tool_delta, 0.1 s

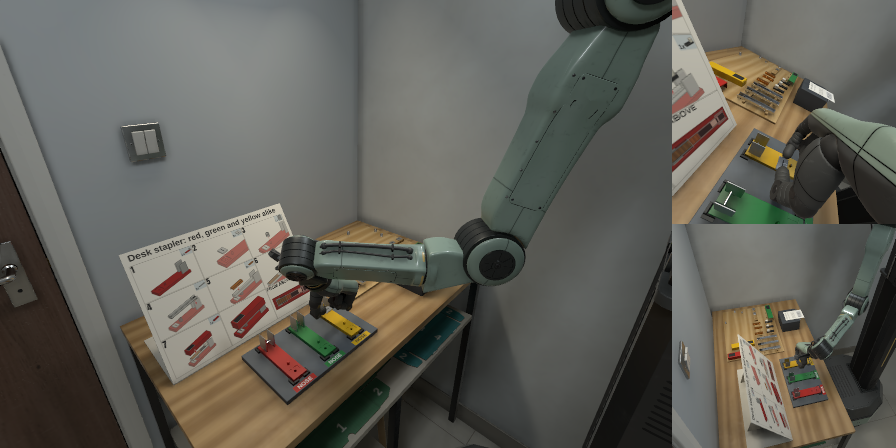R -31 538 675, -14 98 12, 74 2 67, 7, tips 23 37 129, 24 73 131, 8 54 76, -13 51 67. Base. Camera 1383, -1 41 91, 100 2 0

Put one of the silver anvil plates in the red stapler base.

R476441503502499500493t501510496i502491496m500500500r500500500 B500500500
